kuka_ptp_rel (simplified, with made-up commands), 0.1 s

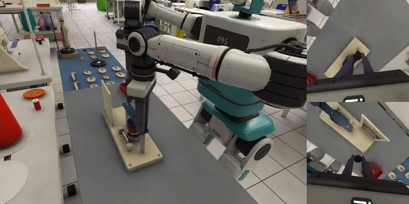R joints 113 46 -100 111 -73 90 -146, 413 -185 182, 0 1 -100, 51 -86 0, 28. L joints 100 22 -94 88 -81 90 25, 485 72 146, 1 0 -100, 65 76 0, 28. Torso joints 343. Base. Camera 673 502 532, -39 -75 -54, -90 44 4

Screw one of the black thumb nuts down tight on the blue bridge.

R: GRIP(0.5)
L: PTP_REL {A1 -0.18, A2 -0.05, A3 0.22, A4 -0.21, A5 0.02, A6 0.20, A7 -12.28}
L: GRIP(0.1)
